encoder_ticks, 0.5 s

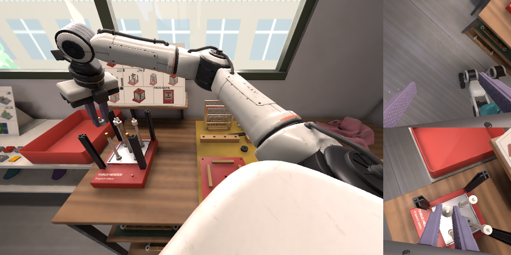R joints 105 29 -88 78 86 -84 41, 624 -139 252, 40 6 -91, 16 -99 0, 21. L joints 155 52 -123 91 128 -112 35, 379 330 394, 0 0 -100, 0 -100 0, 128. Torso joints 306. Base. Head -49 37. Camera 127 -65 509, 52 -60 -60, -75 -66 0
3248,2373,1043,2940,3024,1097,2516,21,3815,2638,654,3084,3499,779,2447,128,306,0,0,2048,1491,2468

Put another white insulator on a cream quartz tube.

3216,2374,1037,2953,3004,1125,2517,0,3815,2638,654,3084,3500,779,2447,128,306,0,0,2048,1492,2468
